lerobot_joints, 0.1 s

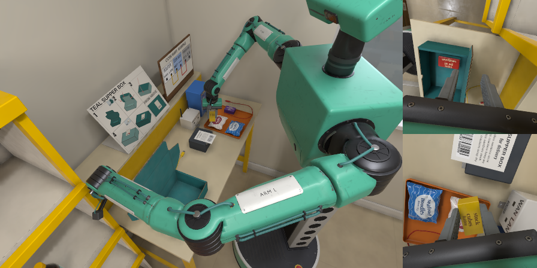R joints 50 84 -92 113 65 -53 132, 372 -489 1000, 2 -1 -100, 100 -8 2, 35. L joints 81 15 -95 50 96 -78 -85, 754 108 1134, -6 -11 -99, 87 -49 0, 40. Torso joints 913. Base. Camera 446 530 1931, 0 -69 -73, -100 7 -6
{"right_j1.pos": 50.0, "right_j2.pos": 84.3, "right_j3.pos": -91.9, "right_j4.pos": 113.0, "right_j5.pos": 65.4, "right_j6.pos": -53.2, "right_j7.pos": 131.9, "right_grip.pos": 32, "left_j1.pos": 81.5, "left_j2.pos": 14.6, "left_j3.pos": -95.0, "left_j4.pos": 50.3, "left_j5.pos": 95.7, "left_j6.pos": -78.1, "left_j7.pos": -85.0, "left_grip.pos": 36, "t1.pos": 912.9, "forward.pos": 0.0, "left.pos": 0.0, "turn_left.pos": 0.0}

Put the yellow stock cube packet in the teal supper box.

{"right_j1.pos": 55.0, "right_j2.pos": 78.6, "right_j3.pos": -95.3, "right_j4.pos": 115.3, "right_j5.pos": 62.8, "right_j6.pos": -57.6, "right_j7.pos": 131.7, "right_grip.pos": 24, "left_j1.pos": 81.4, "left_j2.pos": 14.6, "left_j3.pos": -95.1, "left_j4.pos": 50.2, "left_j5.pos": 95.7, "left_j6.pos": -78.0, "left_j7.pos": -85.0, "left_grip.pos": 36, "t1.pos": 913.7, "forward.pos": -0.1, "left.pos": 0.0, "turn_left.pos": 0.0}
